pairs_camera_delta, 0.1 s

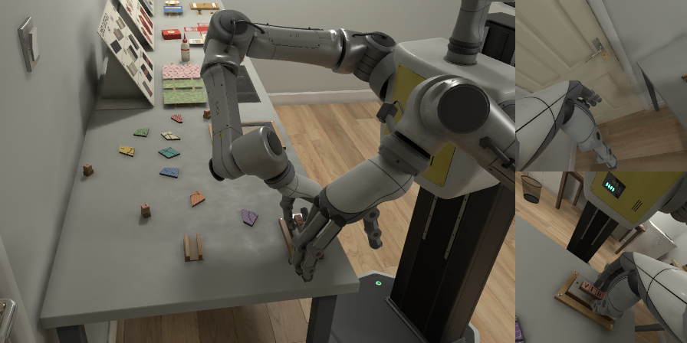R 98 115 1042, -4 84 54, 98 -7 18, 25, tips 15 30 134, 25 72 136, 7 70 135, -11 44 71. L 110 108 655, -4 84 54, 91 -20 37, 104, tips 9 10 133, 25 -112 135, 6 -113 135, -11 -113 131. Base. Camera 705, 4 -84 -54

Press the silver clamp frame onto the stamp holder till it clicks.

R: position x=+0 y=+5 z=+3 grip=-7 thumb thumb_x=+1 thumb_y=+10 thumb_z=-2 index index_x=+0 index_y=-5 index_z=-1 middle middle_x=-1 middle_y=-3 middle_z=-1 ring ring_x=+0 ring_y=+0 ring_z=+0 | L: position x=+0 y=+0 z=+0 rotation rx=-0.1 ry=+0.0 rz=+0.0
